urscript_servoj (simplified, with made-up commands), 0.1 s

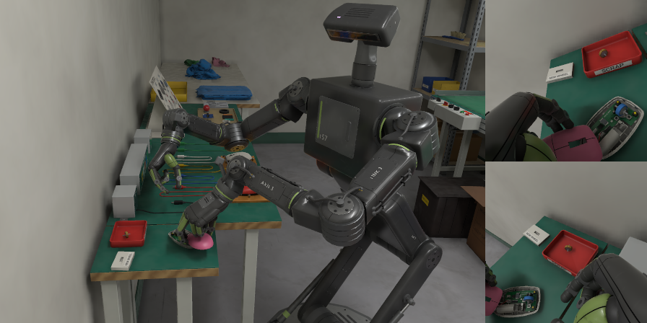R joints 32 43 -16 99 70 -80 44, 508 -225 112, -18 64 -74, 96 -5 -28, 11, tips 15 28 124, 15 66 126, 6 44 74, -10 40 66, -21 39 59. L joints 66 16 -81 97 33 -77 80, 508 -45 48, 0 -15 -99, -100 6 -1, 50, tips 14 -14 124, 24 -77 125, 5 -81 125, -10 -43 56, -22 -42 51. Torso joints 389. Camera 913 862 668, -47 -80 -38, -87 50 3
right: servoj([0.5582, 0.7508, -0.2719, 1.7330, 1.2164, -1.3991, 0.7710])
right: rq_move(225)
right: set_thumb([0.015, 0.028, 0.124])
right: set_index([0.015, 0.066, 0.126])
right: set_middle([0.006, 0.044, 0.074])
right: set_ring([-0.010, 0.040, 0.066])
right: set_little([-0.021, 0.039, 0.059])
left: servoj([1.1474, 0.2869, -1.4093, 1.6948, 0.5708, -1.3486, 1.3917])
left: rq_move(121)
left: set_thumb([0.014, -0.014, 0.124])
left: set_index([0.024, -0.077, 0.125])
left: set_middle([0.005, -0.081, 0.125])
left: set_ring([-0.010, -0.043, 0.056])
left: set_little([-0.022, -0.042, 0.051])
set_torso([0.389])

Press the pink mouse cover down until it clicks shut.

right: servoj([0.5675, 0.7696, -0.2422, 1.7089, 1.2569, -1.4355, 0.8248])
right: set_thumb([0.015, 0.029, 0.124])
right: set_index([0.015, 0.065, 0.126])
left: servoj([1.1456, 0.1523, -1.4295, 1.6226, 0.4852, -1.5657, 1.5786])
left: rq_move(162)
left: set_thumb([0.019, -0.063, 0.107])
left: set_index([0.021, -0.055, 0.120])
left: set_middle([0.005, -0.054, 0.115])
left: set_little([-0.021, -0.041, 0.051])
